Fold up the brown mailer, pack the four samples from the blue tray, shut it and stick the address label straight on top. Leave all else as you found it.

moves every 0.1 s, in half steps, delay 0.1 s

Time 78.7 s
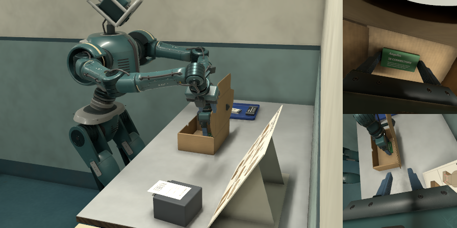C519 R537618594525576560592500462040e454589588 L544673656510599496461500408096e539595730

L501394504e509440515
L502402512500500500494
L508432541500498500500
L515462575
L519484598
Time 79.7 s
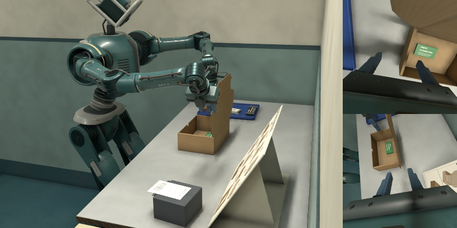C519 R537618594525576560592500462040e454589588 L550649686510599495464499407090e543582762

L505504609e473498603
L501506608500496500500e465498603
L497508609500494500500
L495508609
L495508611502496500500
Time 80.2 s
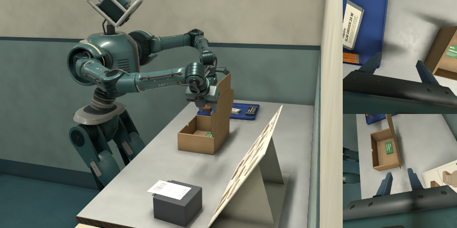C519 R537618594525576560592500462040e454589588 L551650714510599496467499406090e536582790

L495508609502494502500
L494508607
L496508607500496500500
L496510605500496500500
L495516601502494500500
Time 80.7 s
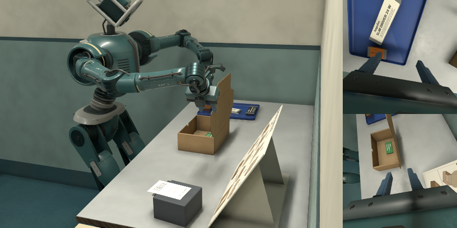C519 R537618594525576560592500462040e454589588 L550652742510599496470499404090e518586814

L496538576
L498556551
L499544525
L500518508
hold
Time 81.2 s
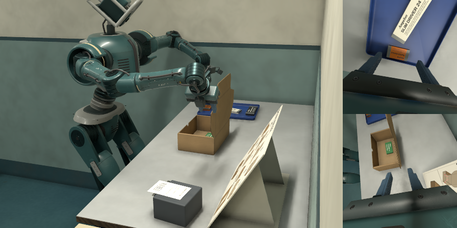C519 R537618594525576560592500462040e454589588 L550661760510599497473500404090e505588823

hold
L503528504500500500497
L505556505500502500500
L503566506
L502552502500502500500
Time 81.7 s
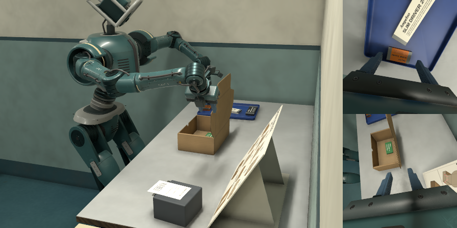C519 R537618594525576560592500462040e454589588 L550667760510599497472500404087e506588822

L500530500
hold
hold
L500500500500500500460
L500500500500500500460
